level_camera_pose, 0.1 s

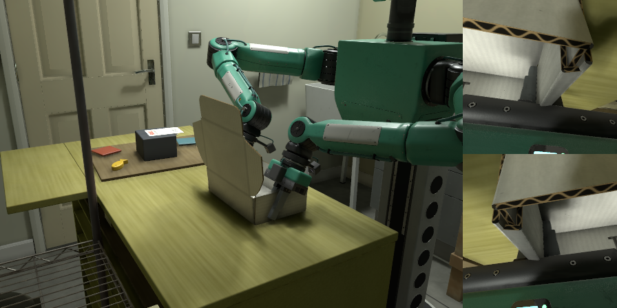R -21 442 1078, -43 87 -24, 50 1 -87, 10. L 94 442 876, -42 87 -25, 51 -1 -86, 10. Base. Camera 463, 0 32 95, 100 0 0
R495611519457587476550501413010 L523611469458587475551499414010 B500500500

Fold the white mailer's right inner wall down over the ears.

R495616519456586475551501414008 L523613469456586474551499414008
